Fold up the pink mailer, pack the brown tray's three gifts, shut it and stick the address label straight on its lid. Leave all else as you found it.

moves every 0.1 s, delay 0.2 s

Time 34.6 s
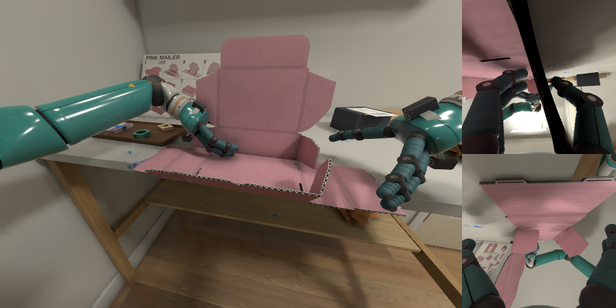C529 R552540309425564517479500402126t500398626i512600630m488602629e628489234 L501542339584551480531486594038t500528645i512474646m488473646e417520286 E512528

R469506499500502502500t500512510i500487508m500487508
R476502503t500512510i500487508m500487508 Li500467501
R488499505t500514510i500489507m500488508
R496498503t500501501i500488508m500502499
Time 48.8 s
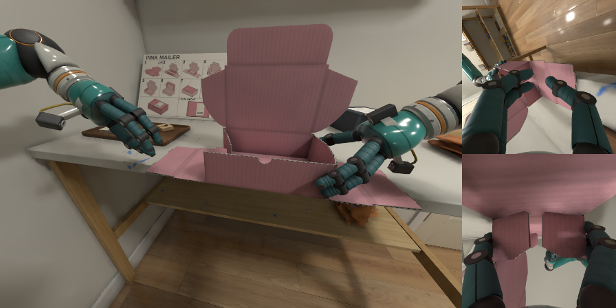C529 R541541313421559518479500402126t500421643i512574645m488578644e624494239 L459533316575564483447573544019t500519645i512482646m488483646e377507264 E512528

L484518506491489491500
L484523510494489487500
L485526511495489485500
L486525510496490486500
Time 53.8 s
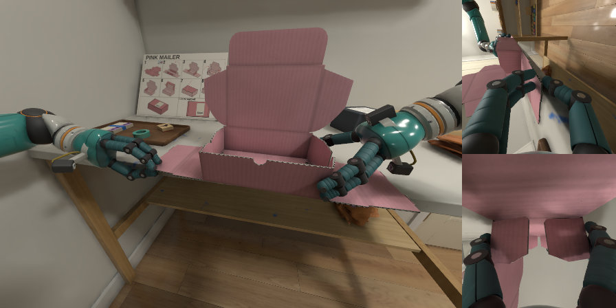C529 R541541313421559518478500402126t500417641i512578644m488584641e624494239 L455548320592537493464593511007t500512645i512488647m488488647e382522253 E512528

Lt500499499i500501499m500501499
Lt500496498i500504498m500503498
Lt500492496i500507497m500506497
Lt500490495i500508497m500508497
Lm500508497
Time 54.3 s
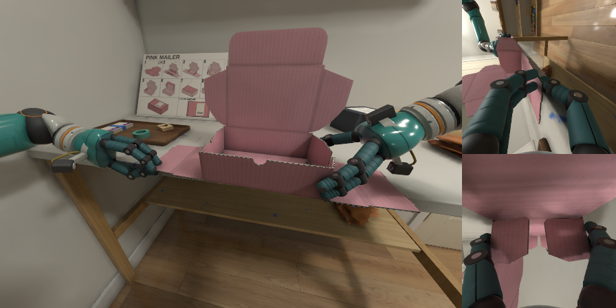C529 R540542313421559518478500402126t500417641i512578644m488584641e624494239 L455548320593537493464593511001t500509645i512491647m488491646e382522253 E512528

L500500499t500490496i500508497m500508497
L502501497
L503501495500499500500
L504501493500498500500
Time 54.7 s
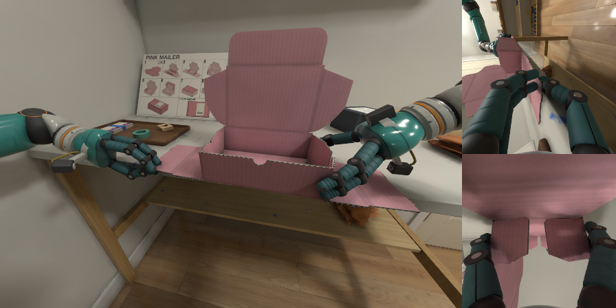C529 R540542313421559518478500402126t500417641i512578644m488584641e624494239 L455548320593537493464593511000t500508645i512492646m488492646e382522253 E512528

L504500495
R499500501500500500500
R498500501 L502501499
hold
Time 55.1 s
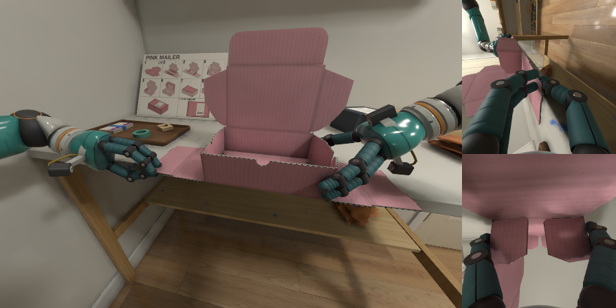C529 R541542312421559517478500402126t500416641i512579644m488585641e624494239 L456548318593537494464593510000t500508645i512492646m488492646e381522250 E512528

R498500500
hold
L501497500500500503500
L500489500500500506500
L502481500501499509500
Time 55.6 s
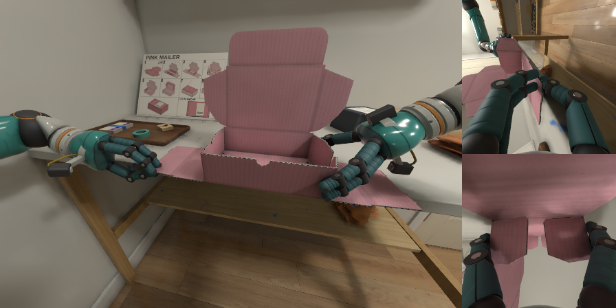C529 R541542313421559517479500402126t500416641i512579644m488585640e624494239 L456548318593537494464593510000t500508645i512492646m488492646e381522250 E512528

L504476499501499512500
L508472498501499514500
L514468497502499516500e488471518
L519466496502499518500e493468526
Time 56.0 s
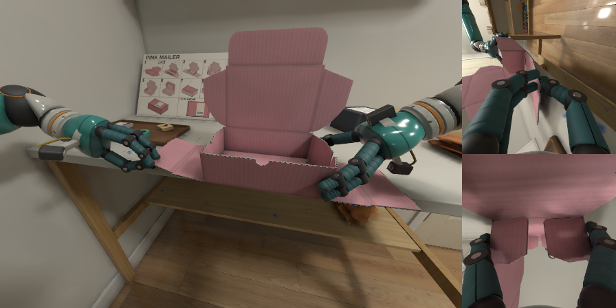C529 R541542313421559517479500402126t500416641i512579644m488585640e624494239 L456541318587548496452587510000t500508645i512493646m488492646e376515252 E512528

L524467494501499519500e499466534
L528470493501498519500i500505498m500509496
L531475493501498519500
L533480493501498518500
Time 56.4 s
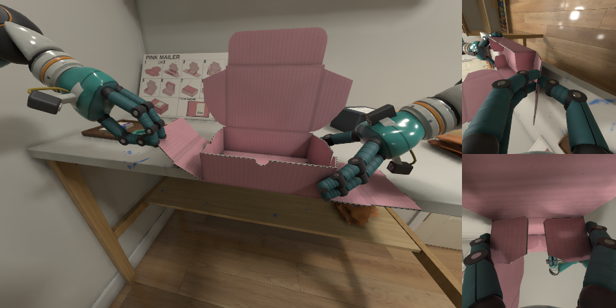C529 R541541313421559517479500402126t500416641i512579644m488585640e624494239 L464527316572570498431571512000t500507645i512494646m488491647e373501263 E512528

L534485493501498517500
L532490493501499516500i500504498m500512495
L528495494501499514500
L520498496501499509500t500496498i500502499m500506497
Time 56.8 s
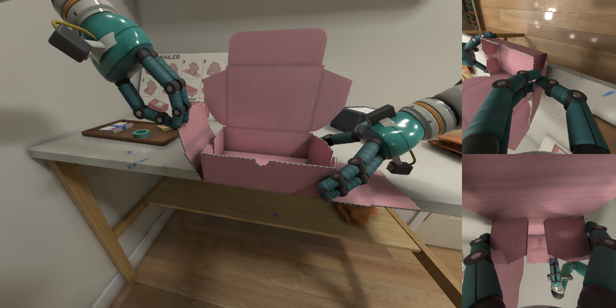C529 R541541313421559517479500402126t500416641i512579644m488585640e624494239 L477518313550586502414550511000t500506644i512494646m488490647e383491283 E512528

L509499499500499504500t500501500i500501500m500501500
L502500500t500502500i500499500m500499500
Lt500503501i500497500m500498500
Lt500504500i500496499m500497499
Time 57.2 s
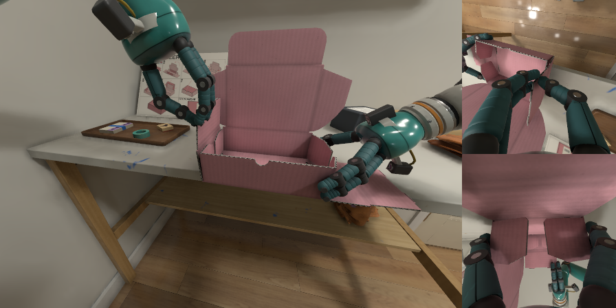C529 R540541313421559517479500402126t500416641i512579644m488585640e624494239 L485517311537593503408536511000t500507644i512493646m488489647e396488294 E512528

Lt500506500i500493500m500495499
Lt500507500m500497499
Lt500507501m500499500
Lt500505501
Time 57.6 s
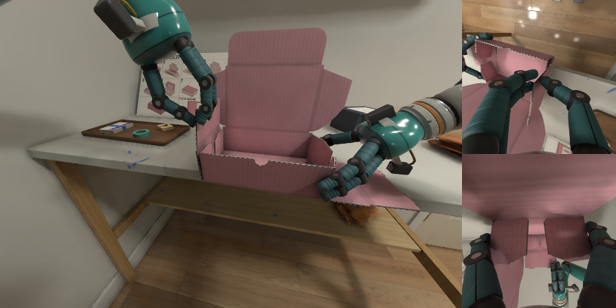C529 R540541313421559517479500402126t500416641i512579644m488585641e624494239 L486517311537593503408537510007t500512645i512489646m488486647e396489294 E512528

Lt500503501
L492502506500500496500t500505500i500496500m500498500
L478505515499501488500t500504500
L467504522498502483500t500510500i500491500m500491500
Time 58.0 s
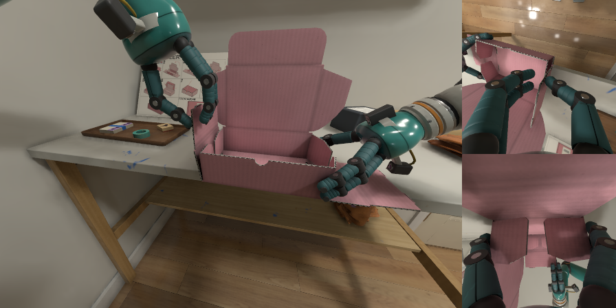C529 R540541313421559517478500402126t500416641i512579644m488585641e624494239 L486517311537593503408537510016t500519646i512486646m488484647e396489294 E512528

L464500525499501483500t500512499i500490500m500490500
L465500525500501485500t500507500
L466504523500503488500t500501500e483509476
L468510520501505490500t500497500e491513482
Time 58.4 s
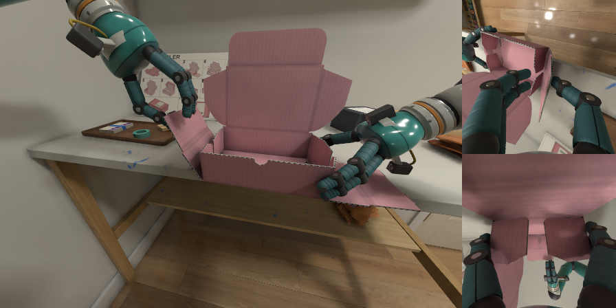C529 R540541313421559517478500402126t500416641i512579644m488584641e624494239 L474517319556583501417555511034t500529646i512478646m488477647e381491281 E512528

L471518517502506492500
L473523516502507494500
L474525515503508494500
L482526512503506495500
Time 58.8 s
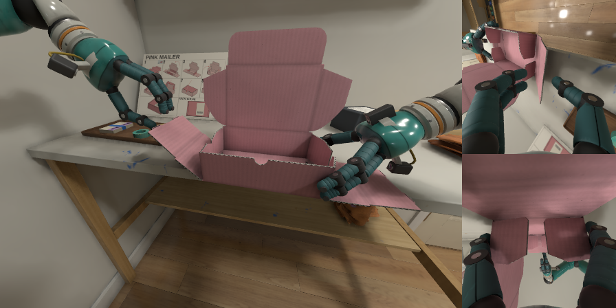C529 R540541313421559517478500402126t500416641i512579644m488584641e624494239 L460521328568573498428567517039t500529645i512473646m488473647e376495272 E512528

L495528506502504498500
L503523501
L504511500500500500500
L501503500
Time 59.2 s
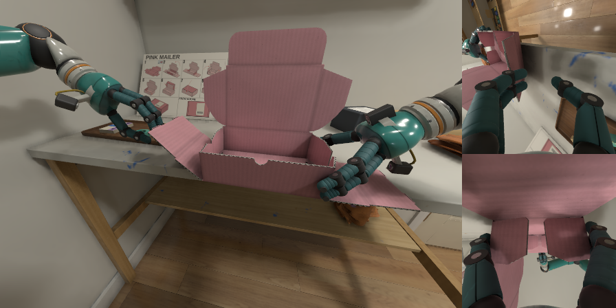C529 R540541313421559517478500402126t500416641i512579644m488584641e624494239 L452531333572569494434571524038t500529645i512473646m488473647e378501270 E512528

hold
hold
L514495497500501498500
L527491495499501496500
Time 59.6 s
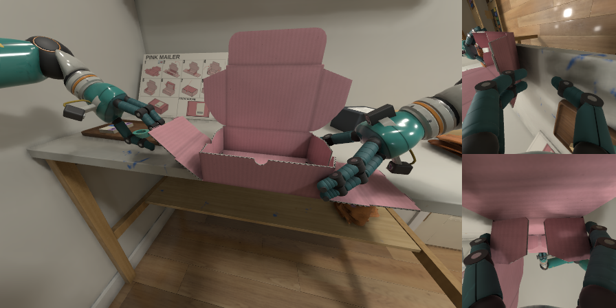C529 R540541313421559517478500402126t500416641i512579644m488584641e624494239 L453536333572569493435571525038t500529645i512473646m488473647e379503270 E512528

L532490494499501495500
L532490493499502495500
L532490492499501496500e513509508
Rm500497502 L533490492m500499500
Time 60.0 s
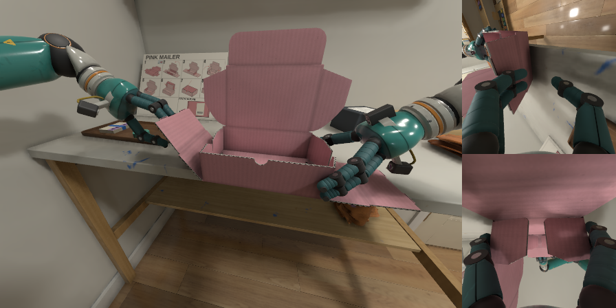C529 R540541313421559517478500402126t500416641i512579644m488584641e624494239 L464532331576564492439575526038t500529645i512473646m488473647e381504272 E512528

Rt500506503i500496502m500494503 L532491492499500498500
Rt500510505i500493503m500490504 L530492493
Rt500513505i500491503m500489504 L522494495500500501500
Ri500491503m500492503 L514496497501500503500
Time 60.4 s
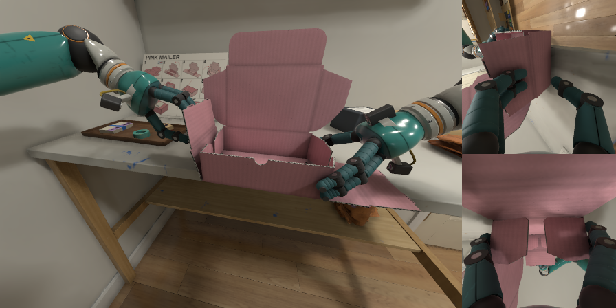C529 R540541313421559517478500402126t500418641i512578644m488582642e624494239 L478528328578561490442578525038t500529645i512473646m488474647e386507276 E512528

Rt500508503i500491503 L509498497501500504500
Rt500510505i500487505m500493504 L509498497501499504500m500498500
Rt500511505m500492504 L510500497501499504500i500498501
Rt500512505i500487505m500491505 L512502497502499505500i500496501
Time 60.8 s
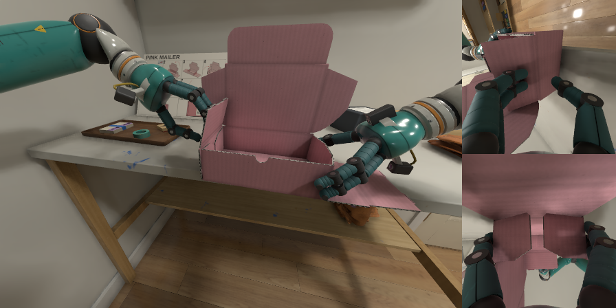C529 R541541313421559517478500402126t500422643i512576645m488577644e624494239 L484526326576565491439575525037t500529645i512475646m488474646e389506280 E512528

L513503497502499507500i500494502m500496501
L513504496502499508500i500492503
L512506497502499509500i500490503m500499500
Ri500488504m500489504 L510507497502499510500i500491503m500501500
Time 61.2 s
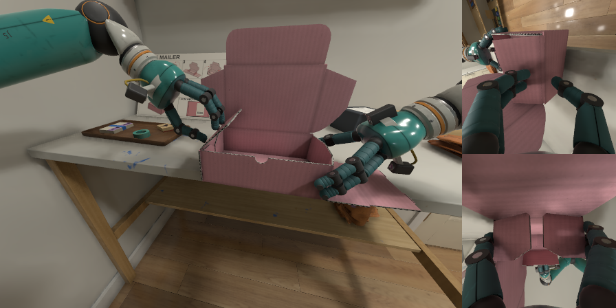C529 R541541313421559517478500402126t500421643i512575646m488577645e624494239 L488527325571570493433570526036t500529645i512478645m488473646e391505283 E512528

L505506499502499507500i500493502
L501503500501499503500i500496501
Li500498500
Li500499500
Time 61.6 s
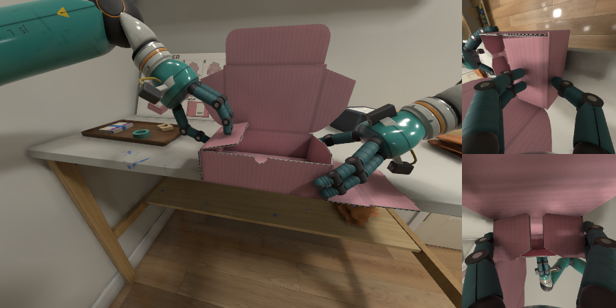C529 R541541313421559517478500402126t500421643i512575646m488577645e624494239 L491529324562578496425561527041t500529645i512470648m488472647e395502287 E512528

Rt500509504i500491503m500493503 L501501500500500501500i500501500
Rt500503501i500497501m500498501 L501502499500500502500t500498500i500504499m500502500
R501500500500500499500t500499500i500501500m500501500 L502504499501500504500t500494499i500507498m500505499
R511495496499501497500t500498499i500502499m500502499 L502508499502499510500
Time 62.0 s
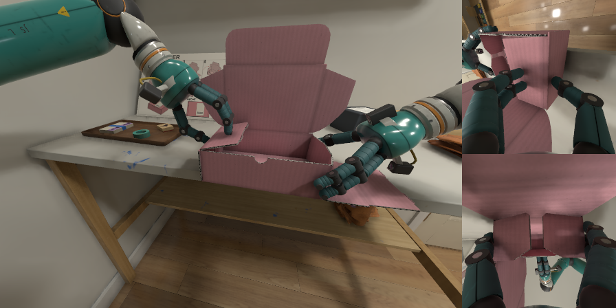C529 R541541313421559517478500402126t500421643i512575646m488577645e624494239 L492529324561579497424560527041t500529645i512468648m488473647e395502287 E512528

R522490492499502494500t500510504i500495502m500495502 L502512498504498515500i500508498
R527488491499502495500t500525508i500484505m500483505 L503512497504497518500t500497500i500507499m500503500
R526490492t500537509i500473507m500473508 L504511497504497519500m500502500
R525492494500500499500t500497499i500499499m500497500e509487487 L504509498504498519500t500500501i500502500m500501500
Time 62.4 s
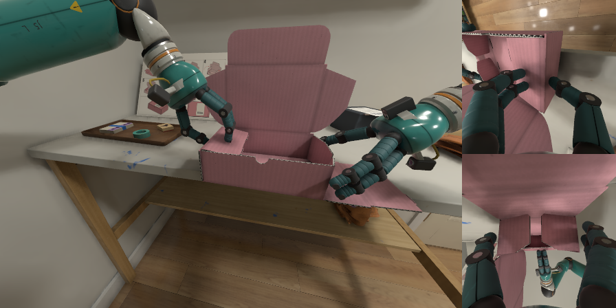C529 R547539310425563518477500403126t500425645i512574646m488576645e627490237 L492532324548588501416546527033t500524644i512472646m488476646e398500291 E512528

R523493495t500493495i500499496m500498497 L504508498505498518500t500502500i500500501m500499500
R514495497t500493494i500501496m500499496 L504508499505497518500i500499501
R505498499t500504497i500494498m500494498 L503508500504497519500t500501500
Rt500510499i500490499m500490499 L502508500504497519500
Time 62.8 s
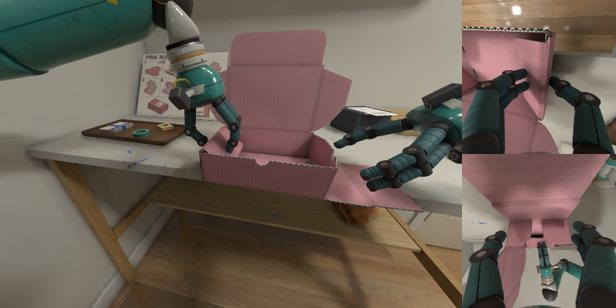C529 R557535308426564518476500403109t500435647i512561648m488562648e631484231 L493535323524597509406521526033t500525645i512474646m488476646e408496298 E512528

Rt500511500i500489500m500489500 L501508501505498519500t500495499i500504499m500503500
Rt500509500i500488500m500488500 L500507501505498518500
Rt500506500i500488500m500488500 L500506501504497517500i500504499
Rt500505500i500488500m500488500 L499504501502498510500t500496500i500503500m500503500
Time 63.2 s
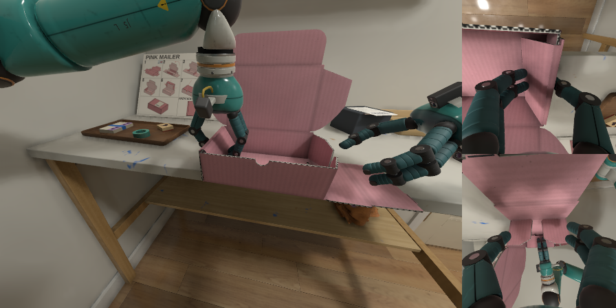C529 R558535307426564518476500403087t500447646i512550647m488550647e631484230 L493539323496599515403493523031t500523645i512474646m488477646e421494304 E512528

Rt500506500i500495500m500495500 L497501501t500496500i500503500m500504500
Rt500508500i500495500m500495500 L495500501500500499500t500495499i500504500m500505499
Rt500509500 L495500500500501497500t500494498i500506499m500506498
Rt500501500i500497500m500497500 L495500501499501496500t500493498i500506499m500507498
